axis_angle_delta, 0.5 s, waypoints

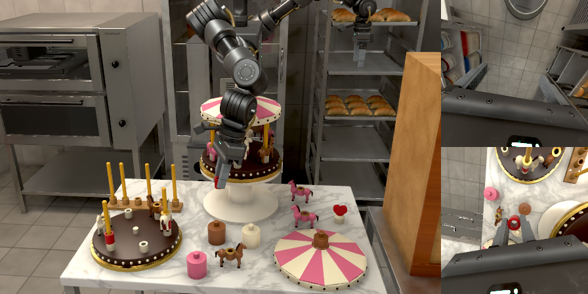R 68 -802 212, -23 -10 -97, -41 91 0, 23. L 527 -26 363, 0 0 -100, 0 100 0, 110. Base. Camera 213 -1803 755, -13 91 -40, 99 13 -2

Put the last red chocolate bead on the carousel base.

right position: -19.4 4.8 0.1; rotation: -0.01 0.01 -1.00 20.9; gripper: 2.1
left position: 0.0 0.0 0.0
base: 0.0 0.0 0.0
